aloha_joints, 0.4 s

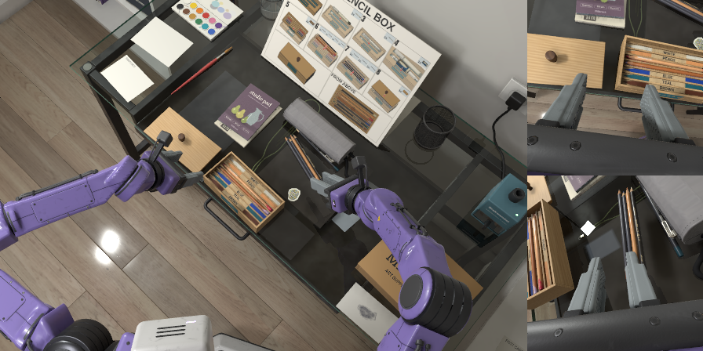R joints 125 13 16 92 76 -32 81, 615 -72 812, 37 68 -63, 74 -63 -25, 27. L joints 120 77 58 126 62 54 13, 524 238 879, 57 -30 -76, -46 -89 0, 63. Torso joints 626. Base. Camera 98 -81 2058, 36 11 -93, 31 -95 1
[2.097, 1.342, 1.005, 2.197, 1.088, 0.945, 0.221, 0.67, 2.185, 0.219, 0.282, 1.599, 1.321, -0.559, 1.416, 0.29, 0.626, 0.000, 0.000, 0.000]

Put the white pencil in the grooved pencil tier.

[2.096, 1.343, 1.005, 2.196, 1.089, 0.945, 0.220, 0.67, 2.144, 0.235, 0.244, 1.508, 1.296, -0.635, 1.543, 0.29, 0.626, 0.000, 0.000, 0.000]
